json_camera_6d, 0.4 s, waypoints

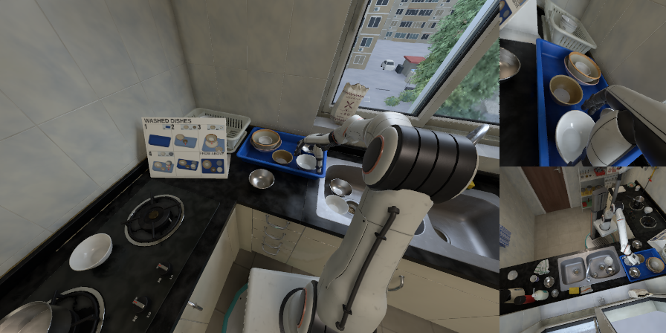R 302 -29 869, 0 71 71, -49 -62 61, 133, tips 21 -11 177, 34 144 178, 9 144 178, -14 57 92, -31 56 84. Base. Camera 1480, 0 -70 -71
{"arm": {"position": [0.302, -0.029, 0.869], "rotation": [-0.871, 0.349, -0.346, -0.492, -0.617, 0.615], "gripper": 0.133, "thumb": [0.021, -0.011, 0.177], "index": [0.034, 0.144, 0.178], "middle": [0.009, 0.144, 0.178], "ring": [-0.014, 0.057, 0.092], "little": [-0.031, 0.056, 0.084]}, "base": [0.000, 0.000, 0.000]}

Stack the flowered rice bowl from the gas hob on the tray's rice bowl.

{"arm": {"position": [0.263, -0.037, 0.833], "rotation": [-0.832, 0.395, -0.390, -0.555, -0.590, 0.587], "gripper": 0.134, "thumb": [0.021, -0.011, 0.176], "index": [0.034, 0.144, 0.178], "middle": [0.009, 0.144, 0.178], "ring": [-0.014, 0.058, 0.093], "little": [-0.030, 0.056, 0.084]}, "base": [0.000, 0.000, 0.000]}
